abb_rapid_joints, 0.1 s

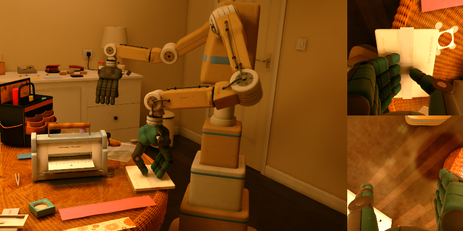R joints 51 12 46 14 -95 -84, 662 -241 887, 0 0 -100, 0 100 0, 156, tips 0 -96 181, 43 93 184, 14 93 184, -14 93 184, -43 93 184. L joints -26 50 112 45 -78 -143, 240 485 791, 3 1 -100, 88 47 3, 21, tips 0 25 180, 43 -22 184, 14 -22 184, -14 -22 184, -43 -22 184. Torso joints 607. Camera -71 1832 1362, 17 -95 -25, -98 -19 6
T_ROB_R: MoveAbsJ [50.9,11.9,45.7,13.9,-94.8,-84.5], vmax, fine, tool0;
T_ROB_R: g_MoveTo 156.4;
T_ROB_R: Set_thumb [0.0,-95.8,180.6];
T_ROB_R: Set_index [42.7,92.9,183.7];
T_ROB_R: Set_middle [14.2,92.9,183.7];
T_ROB_R: Set_ring [-14.2,92.9,183.7];
T_ROB_R: Set_little [-42.7,92.9,183.7];
T_ROB_L: MoveAbsJ [-25.6,49.6,111.5,45.0,-77.9,-143.1], vmax, fine, tool0;
T_ROB_L: g_MoveTo 21.1;
T_ROB_L: Set_thumb [0.0,24.6,180.3];
T_ROB_L: Set_index [42.7,-22.2,183.5];
T_ROB_L: Set_middle [14.2,-22.2,183.5];
T_ROB_L: Set_ring [-14.2,-22.2,183.5];
T_ROB_L: Set_little [-42.7,-22.2,183.5];
Set_torso [606.8];

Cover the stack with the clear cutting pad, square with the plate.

T_ROB_L: MoveAbsJ [-26.1,51.9,113.2,46.7,-78.0,-141.4], vmax, fine, tool0;
T_ROB_L: g_MoveTo 37.2;
T_ROB_L: Set_thumb [0.0,35.6,180.3];
T_ROB_L: Set_index [42.7,-32.2,183.5];
T_ROB_L: Set_middle [14.2,-32.2,183.5];
T_ROB_L: Set_ring [-14.2,-32.2,183.5];
T_ROB_L: Set_little [-42.7,-32.2,183.5];
